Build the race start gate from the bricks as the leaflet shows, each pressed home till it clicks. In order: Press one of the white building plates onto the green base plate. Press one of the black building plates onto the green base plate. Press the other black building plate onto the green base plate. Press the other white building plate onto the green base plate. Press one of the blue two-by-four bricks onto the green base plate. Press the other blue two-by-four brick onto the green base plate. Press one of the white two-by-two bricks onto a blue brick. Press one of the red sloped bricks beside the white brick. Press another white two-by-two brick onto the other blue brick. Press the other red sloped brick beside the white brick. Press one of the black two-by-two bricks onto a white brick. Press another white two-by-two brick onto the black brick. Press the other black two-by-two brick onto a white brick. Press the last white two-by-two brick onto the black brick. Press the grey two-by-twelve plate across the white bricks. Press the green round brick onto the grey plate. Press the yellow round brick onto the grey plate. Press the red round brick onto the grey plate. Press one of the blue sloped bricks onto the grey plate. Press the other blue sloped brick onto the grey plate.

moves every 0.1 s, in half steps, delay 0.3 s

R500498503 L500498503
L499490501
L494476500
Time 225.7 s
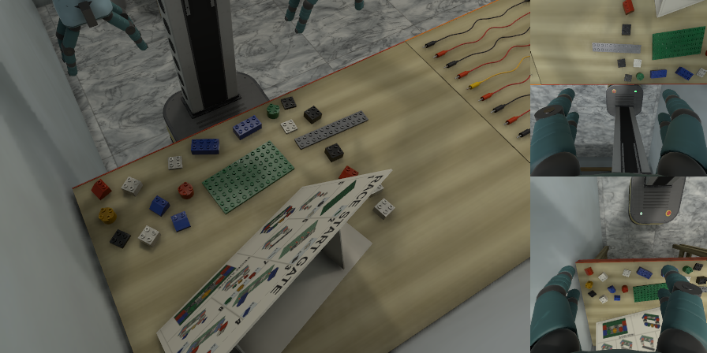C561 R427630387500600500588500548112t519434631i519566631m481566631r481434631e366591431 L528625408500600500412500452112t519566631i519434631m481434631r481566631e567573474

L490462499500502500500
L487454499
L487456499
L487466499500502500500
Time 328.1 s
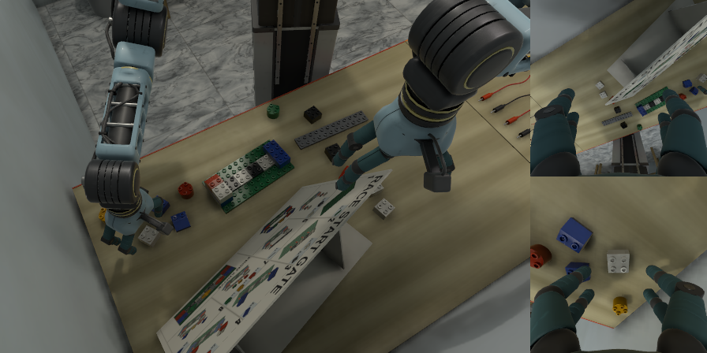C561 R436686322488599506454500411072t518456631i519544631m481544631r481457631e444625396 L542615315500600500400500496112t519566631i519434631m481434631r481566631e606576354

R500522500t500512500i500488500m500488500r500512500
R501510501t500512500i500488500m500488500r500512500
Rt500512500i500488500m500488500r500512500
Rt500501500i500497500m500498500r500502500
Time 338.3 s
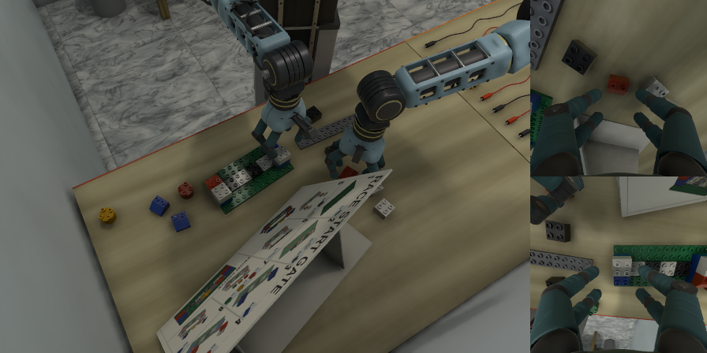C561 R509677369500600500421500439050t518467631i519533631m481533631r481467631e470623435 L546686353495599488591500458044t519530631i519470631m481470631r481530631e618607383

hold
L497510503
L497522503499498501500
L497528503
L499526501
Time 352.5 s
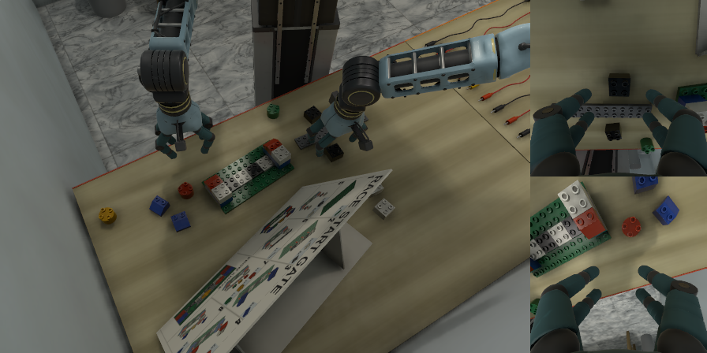C561 R459677366500600500402500482050t518467631i519533631m481533631r481467631e459620442 L539687376494599513411500455067t518541631i519458631m481458631r481542631e609595364

L500504503499500499500t500488500i500512500m500513500r500488500
Lt500499499i500503499m500504499r500497499
Lt500492497i500513496m500513496r500487496
Lt500482493i500528488m500526488r500474488
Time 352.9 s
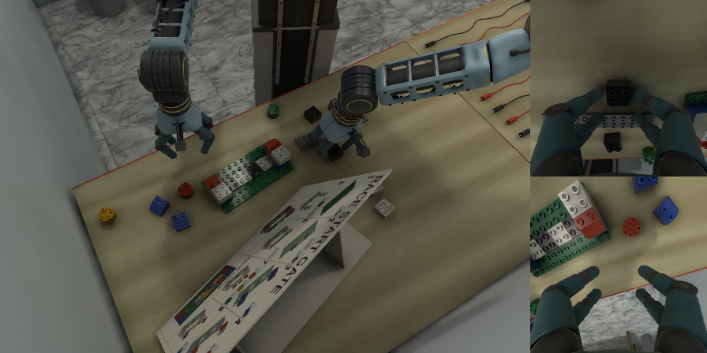C561 R459677366500600500402500482050t518467631i519533631m481533631r481467631e459620442 L539692376493599513410500456035t518525631i519473631m481473632r481527631e607598365

L499496501t500473488i500539479m500536479r500463479
L499480501i500538479m500527483r500473483
L494460500t500473487i500540477m500521487r500479487
L470440495500496500500t500474488
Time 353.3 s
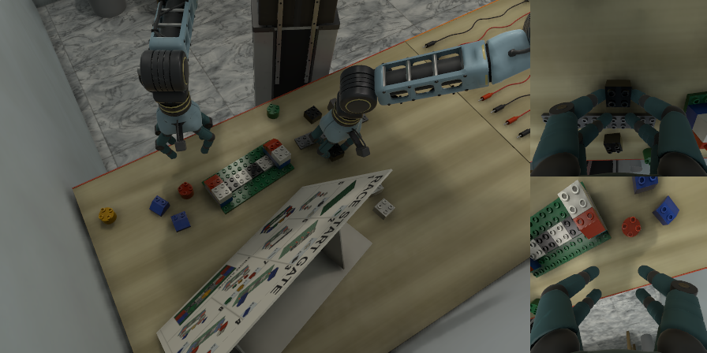C561 R459677366500600500402500482050t518467631i519533631m481533631r481467631e459620442 L539692376494599512410500456026t518520630i519478631m481488628r481512628e607598365

L441430488501490499500
L411430483503484500500e440492468
L390438480503482500500
L385454479503482500500
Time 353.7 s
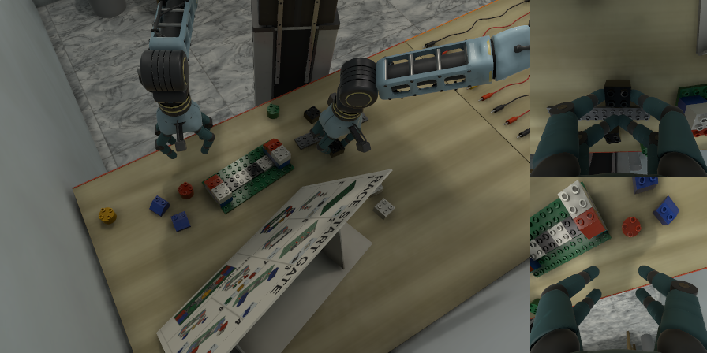C561 R459677366500600500402500482050t518467631i519533631m481533631r481467631e459620442 L537686376494599512410500455025t518519630i519478631m481495625r481505625e608596364

L394472481503484500500
L417498485501486499500
L441518491500490500500
L469528496
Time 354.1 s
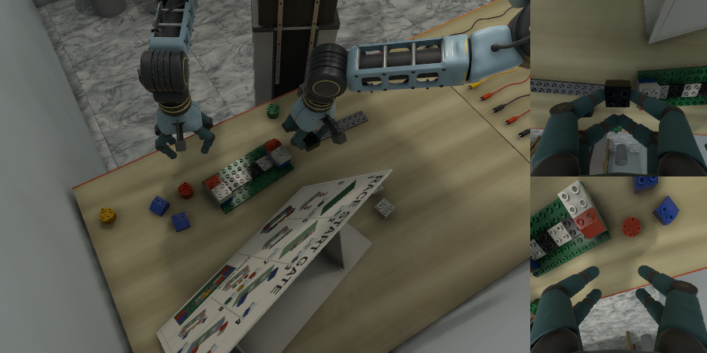C561 R459677366500600500402500482050t518467631i519533631m481533631r481467631e459620442 L519675372493599513415501447025t518519630i519478631m481495625r481505625e595595358

L487528499
L499518501
L501508501
hold
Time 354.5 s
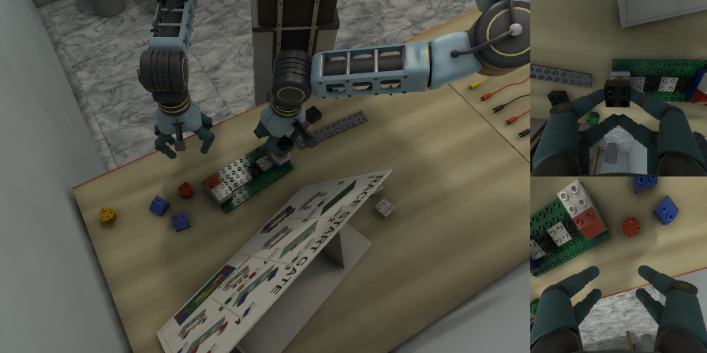C561 R459677366500600500402500482050t518467631i519533631m481533631r481467631e459620443 L507677370493599514419503441025t518519630i519478631m481495625r481505625e583598358

hold
L501500501
hold
hold
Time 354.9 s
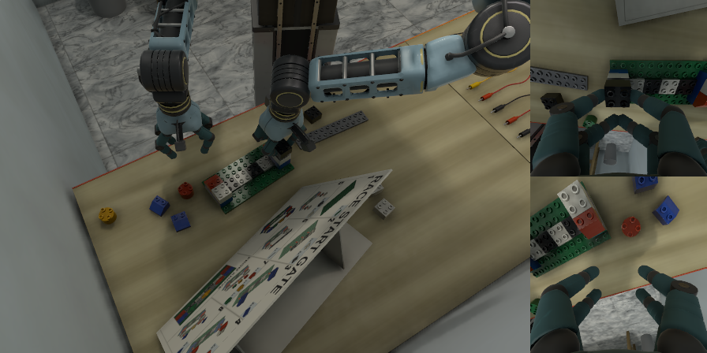C561 R459677366500600500402500482050t518467631i519533631m481533631r481467631e459620443 L507679369493599513419502441025t518519630i519478631m481495625r481505625e583599359

L500508503
L499516504499498499500
L499520504
L500520503
L503522503
L503520503
hold
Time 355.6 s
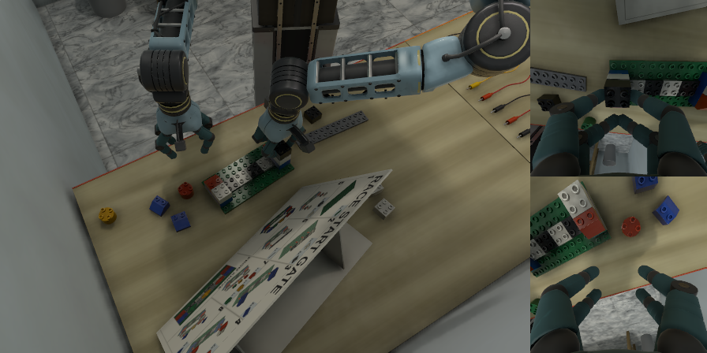C561 R459677366500600500402500482050t518467631i519533631m481533631r481467631e459620442 L506681370493599513420502440025t518519630i519478631m481495625r481505625e582600360

hold
L503518503501502501500
hold
hold
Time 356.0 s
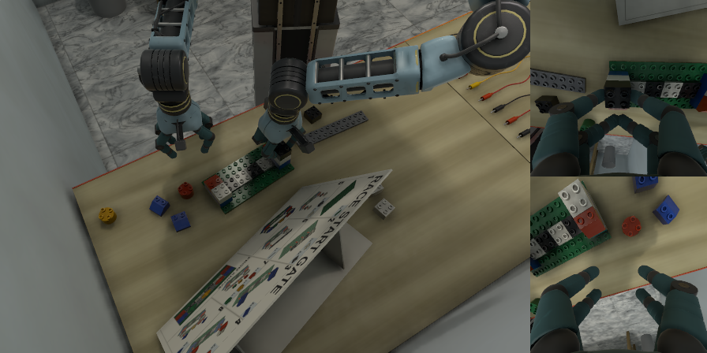C561 R459677366500600500402500482050t518467631i519533631m481533631r481467631e459620442 L506682369493599512420502440024t518519629i519478630m481495625r481505625e581600360

hold
L503512503t500486495i500522492m500511494r500489494
L503508503t500501500i500501500m500499500r500499500
L503504503t500502500i500498500m500498500r500502500
L502500504t500504500i500496500m500496500r500504500
L500494503t500510500i500490500m500485502r500516502
